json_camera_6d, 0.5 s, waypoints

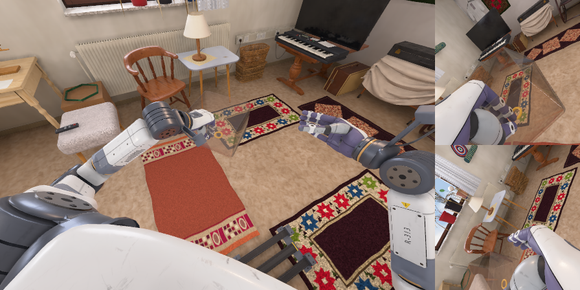R 242 -67 443, -88 -30 37, 47 -43 77, 96, tips 15 -12 123, 21 106 124, 4 106 125, -13 107 122, -28 104 102. L -29 -37 581, 17 47 87, -60 75 -29, 0, tips 15 -39 124, 21 -52 126, 4 -49 125, -12 -47 121, -26 -49 109. Head 22 50. Camera 1428, 0 -64 -77
{"right": {"position": [0.242, -0.067, 0.443], "rotation": [0.071, -0.850, -0.522, 0.470, -0.433, 0.769], "gripper": 0.096, "thumb": [0.015, -0.012, 0.123], "index": [0.021, 0.106, 0.124], "middle": [0.004, 0.106, 0.125], "ring": [-0.013, 0.107, 0.122], "little": [-0.028, 0.104, 0.102]}, "left": {"position": [-0.029, -0.037, 0.581], "rotation": [0.782, 0.474, -0.405, -0.601, 0.745, -0.288], "gripper": 0.000, "thumb": [0.015, -0.039, 0.124], "index": [0.021, -0.052, 0.126], "middle": [0.004, -0.049, 0.125], "ring": [-0.012, -0.047, 0.121], "little": [-0.026, -0.049, 0.109]}, "head": [0.387, 0.874]}

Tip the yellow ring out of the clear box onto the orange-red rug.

{"right": {"position": [0.242, -0.030, 0.487], "rotation": [0.072, -0.850, -0.522, 0.471, -0.432, 0.769], "gripper": 0.096, "thumb": [0.015, -0.012, 0.123], "index": [0.021, 0.106, 0.124], "middle": [0.004, 0.106, 0.125], "ring": [-0.013, 0.107, 0.122], "little": [-0.028, 0.104, 0.102]}, "left": {"position": [-0.029, -0.001, 0.624], "rotation": [0.781, 0.475, -0.405, -0.601, 0.747, -0.283], "gripper": 0.000, "thumb": [0.016, -0.069, 0.109], "index": [0.020, -0.034, 0.117], "middle": [0.005, -0.044, 0.123], "ring": [-0.011, -0.043, 0.119], "little": [-0.027, -0.048, 0.108]}, "head": [0.387, 0.874]}
